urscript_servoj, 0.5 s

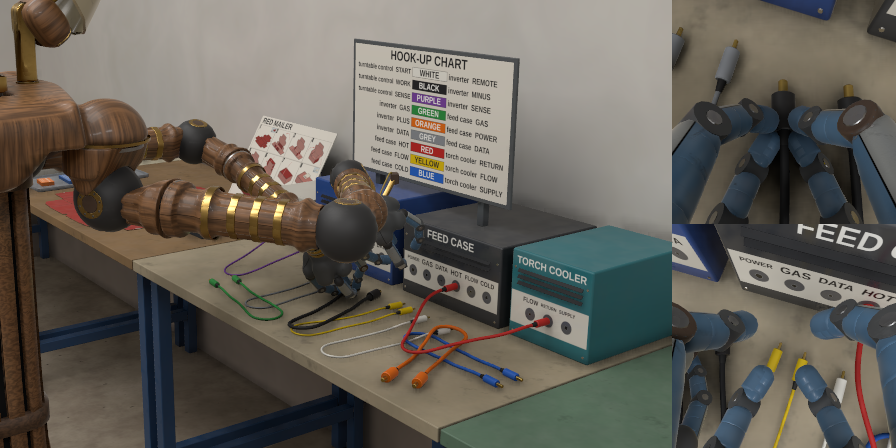R joints 59 88 -92 117 -124 58 5, 789 -223 146, 65 20 -73, -29 -83 -48, 50, tips 0 -42 179, 42 0 179, 0 27 179, -27 0 179. L joints 7 89 -108 95 -133 90 71, 764 -73 25, 64 24 -73, 73 -48 48, 13, tips 0 19 179, 19 -1 179, 4 -14 179, -13 5 178. Torso joints 203. Base. Camera -653 -1921 821, 58 77 -26, 80 -60 1
servoj([1.0349, 1.5279, -1.5988, 2.0384, -2.1713, 1.0202, 0.0794]) # right
rq_move(190) # right
set_thumb([0.000, -0.042, 0.179]) # right
set_index([0.042, 0.000, 0.179]) # right
set_middle([0.000, 0.027, 0.179]) # right
set_ring([-0.027, 0.000, 0.179]) # right
servoj([0.1162, 1.5498, -1.8769, 1.6553, -2.3265, 1.5693, 1.2354]) # left
rq_move(238) # left
set_thumb([0.000, 0.019, 0.179]) # left
set_index([0.019, -0.001, 0.179]) # left
set_middle([0.004, -0.014, 0.179]) # left
set_ring([-0.013, 0.005, 0.178]) # left
set_torso([0.203])
set_base([0.000, 0.000, 0.0000])

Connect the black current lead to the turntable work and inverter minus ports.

servoj([0.9836, 1.4989, -1.6182, 2.0701, -2.2475, 1.0647, 0.1622]) # right
rq_move(189) # right
set_thumb([0.000, -0.043, 0.179]) # right
set_index([0.043, 0.000, 0.179]) # right
servoj([0.1893, 1.6317, -1.8449, 1.8039, -2.2768, 1.6312, 1.2571]) # left
rq_move(255) # left
set_thumb([0.000, 0.018, 0.179]) # left
set_index([0.017, -0.001, 0.179]) # left
set_middle([-0.002, -0.004, 0.174]) # left
set_ring([-0.004, -0.002, 0.173]) # left
set_base([0.000, 0.000, 0.0001])
